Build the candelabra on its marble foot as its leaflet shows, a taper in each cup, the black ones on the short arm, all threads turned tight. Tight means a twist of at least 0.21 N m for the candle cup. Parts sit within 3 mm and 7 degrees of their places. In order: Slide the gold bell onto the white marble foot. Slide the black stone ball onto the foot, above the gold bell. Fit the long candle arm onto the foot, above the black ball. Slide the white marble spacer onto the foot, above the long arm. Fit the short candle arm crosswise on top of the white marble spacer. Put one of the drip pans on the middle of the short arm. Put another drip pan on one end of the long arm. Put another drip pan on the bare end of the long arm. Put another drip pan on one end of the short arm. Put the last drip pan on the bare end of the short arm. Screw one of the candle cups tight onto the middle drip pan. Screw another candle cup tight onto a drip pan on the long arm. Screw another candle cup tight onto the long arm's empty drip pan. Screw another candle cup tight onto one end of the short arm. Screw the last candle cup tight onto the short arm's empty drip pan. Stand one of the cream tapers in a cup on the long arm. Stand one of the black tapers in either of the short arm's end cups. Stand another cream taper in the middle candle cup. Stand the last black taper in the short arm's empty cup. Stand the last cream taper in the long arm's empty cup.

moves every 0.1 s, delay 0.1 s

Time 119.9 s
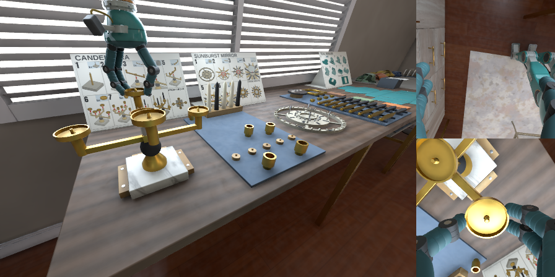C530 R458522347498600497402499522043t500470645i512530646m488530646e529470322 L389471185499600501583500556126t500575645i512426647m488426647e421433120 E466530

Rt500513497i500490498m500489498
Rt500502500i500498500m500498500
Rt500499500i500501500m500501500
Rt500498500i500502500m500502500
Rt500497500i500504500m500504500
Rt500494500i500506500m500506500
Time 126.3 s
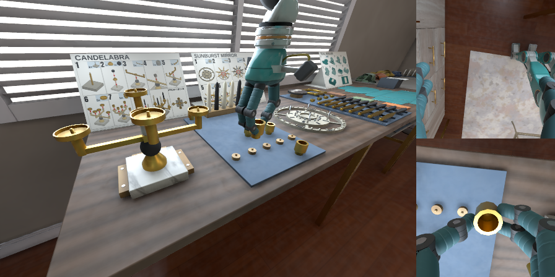C530 R527535329500600500421500439021t500481644i512522646m488518645e600467318 L389471185499600501583500556126t500575645i512426647m488426647e420433120 E466530

R450476499500488500500e453504519
R450476499500488500500
R450476499500488500500
R451476498500489501500
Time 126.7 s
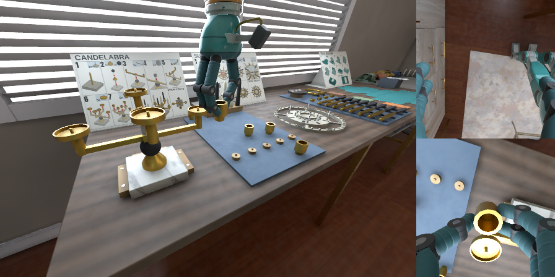C530 R506525329500600500433500425022t500481644i512522646m488518646e580469326 L389470185499600501583500556126t500575645i512426647m488426647e421433120 E466530

R451476498500489501500
R451476498501488500500
R451478499501488500500
R452485499500488501500
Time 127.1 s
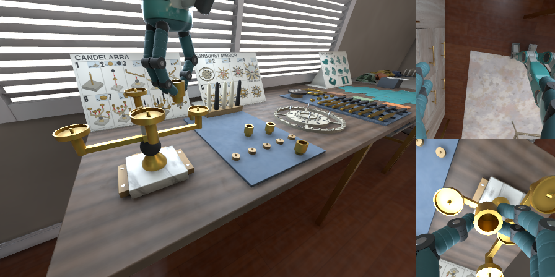C530 R484514328500600500447500415022t500481644i512522646m488518646e557468328 L389470185499600501583500556126t500575645i512426647m488426647e421433120 E466530

R460494499500489501500
R475505499501492500500t500522490i500479492m500485494
R488510500501495500500
R496507500t500519492i500481493m500487495
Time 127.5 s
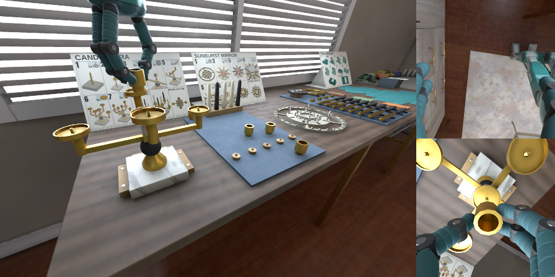C530 R468511328500600500461500408021t500481644i512522646m488518646e540466326 L389470185499600501583500556126t500575645i512426647m488426647e421433120 E466530

hold
hold
hold
R502503501499500500500
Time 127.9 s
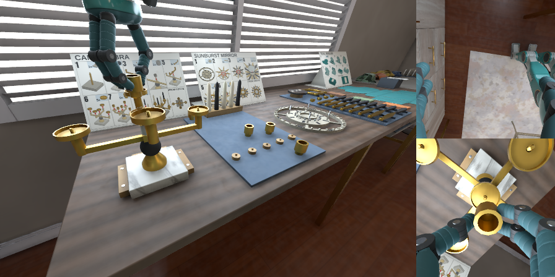C530 R466513327500600500463500407021t500481644i512522646m488518646e539467326 L389470185499600501583500556126t500575645i512426647m488426647e421433120 E466530

R503506501498500499500
R503507501498500498500
R502507501498500498500
R502507501498500499500
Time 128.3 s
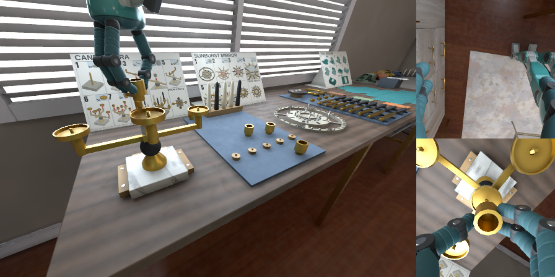C530 R467515328502600498463499407021t500481644i512522646m488518646e540468326 L389470185499600501583500556126t500575645i512426647m488426647e421433120 E466530

R501507500
R501507500
R500507500
R500507500
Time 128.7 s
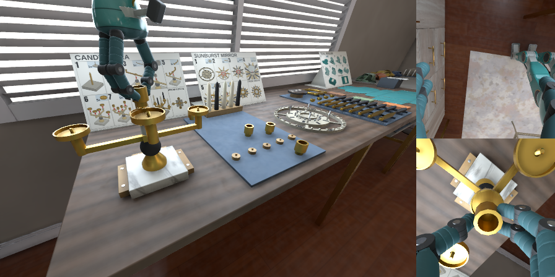C530 R468519328502600496463497407021t500481644i512522646m488518646e540470326 L389470185499600501583500556126t500575645i512426647m488426647e421433120 E466530

R500506500e500500500
R500506500e500499500
R500505500
R500504500
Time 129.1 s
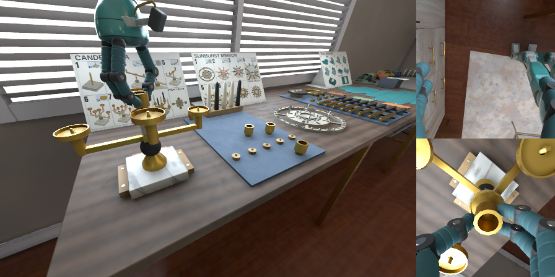C530 R468521328502600496463498407021t500481644i512522646m488518646e540471326 L389470185499600501583500556126t500575645i512426647m488426647e421433120 E466530

hold
Rt500522491i500478492m500485495
Rt500524488i500476490m500483493
R500502501500502500500t500527486i500474489m500481492
R500502501500512500500
R500501500500524500500t500526487
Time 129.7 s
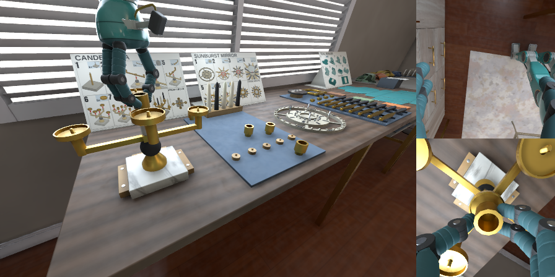C530 R468522328502600496460497408021t500482644i512522646m488518645e540471326 L389471185499600501583500556126t500575645i512426647m488426647e420433120 E466530

R501501500500538500500m500481493
R501501500500550500500
R501501500500555500500
R500501500500556500500e505501501
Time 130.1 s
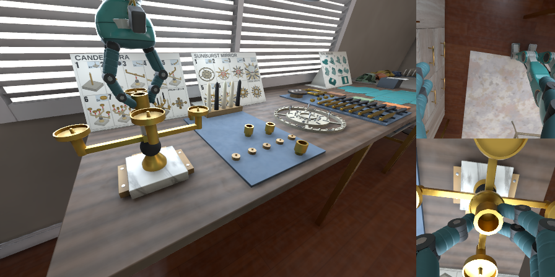C530 R469522328500600496415498448021t500482644i512522646m488518645e542472326 L389471185499600501583500556126t500575645i512426647m488426647e421433120 E466530

R500501499499556500500
R499501499499556500500
R499501499500556500500
R498501499500555500500
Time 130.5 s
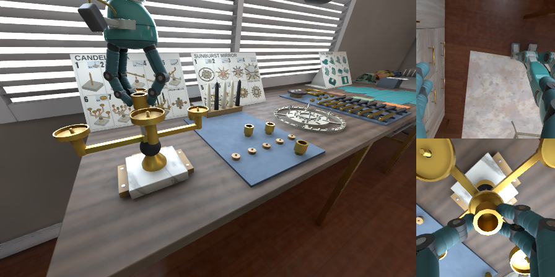C530 R469522328497600497404498527021t500481644i512521646m488517645e544473327 L389470185499600501583500556126t500575645i512426647m488426647e420433120 E466530

R498501499500556500500e501501500
R498501499500556500500
R497501500500556500500
R497501500500556500500
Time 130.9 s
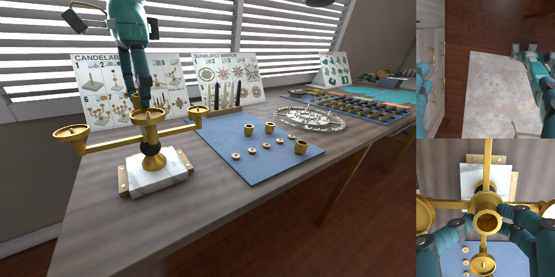C530 R469522327496600500455498589021t500481644i512521646m488517645e545474327 L389470185499600501583500556126t500575645i512426647m488426647e420433120 E466530

R497501501501556501500
R496501501501556501500e496501499
R496501501500556500500e494501499
R496501502500556500500e493502498
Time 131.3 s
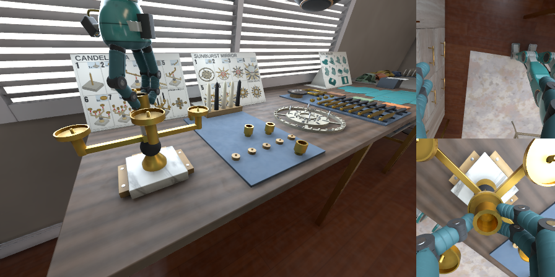C530 R469522326498600504535497594021t500481644i512521646m488517645e543476326 L389470185499600501583500556126t500575645i512426647m488426647e420433120 E466530

R496501503500556500500e493504498
R497501503500554500500e494504498
R498502503501540500500
R498501503501523500500
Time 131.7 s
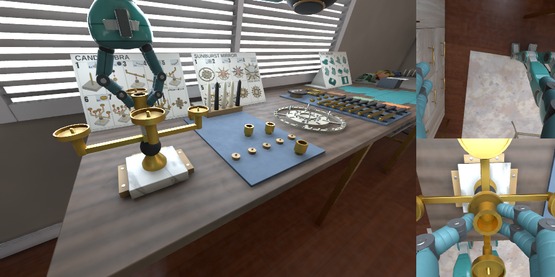C530 R468522326501600504591498542021t500481644i512521646m488517645e541477326 L389470185499600501583500556126t500575645i512426647m488426647e420433120 E466530

R498501503500511500500
hold
R499501503
hold
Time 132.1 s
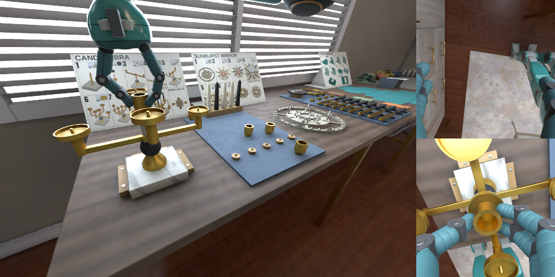C530 R468522326502600504596497529021t500481644i512521646m488517645e540477325 L389470185499600501583500556126t500575645i512426647m488426647e420433120 E466530

R500500501500500500500
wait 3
R500500500
hold
hold
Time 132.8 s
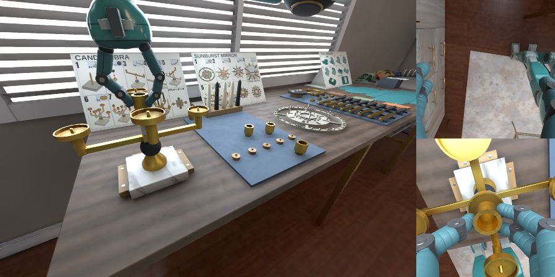C530 R468522326502600504596497529021t500481644i512521646m488517645e540477325 L389470185499600501583500556126t500575645i512426647m488426647e421433120 E466530

hold
Rt500526488i500476490m500484494
R500501502500497500500t500513495i500488496m500492497
R499501503501494500500t500499500i500500501m500500501
R499502503501491501500t500498500i500501500m500501500
R500502503500486501500t500498500i500502500m500502500
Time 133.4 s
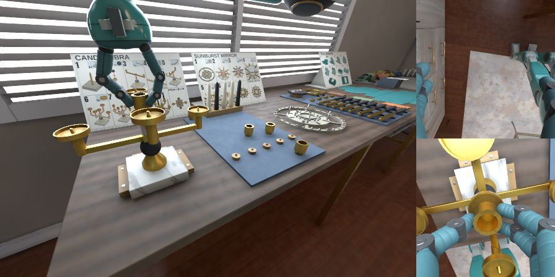C530 R468522326502600504594497533023t500480644i512522646m488518646e540477325 L389470185499600501583500556126t500575645i512426647m488426647e421433120 E466530

R500502503500477500500t500497500i500503499m500503499
R500501503500468500500t500497500i500504500m500503500
R501500502499458500500t500497500i500502500m500503500
R502500501499449500500t500499500m500502500
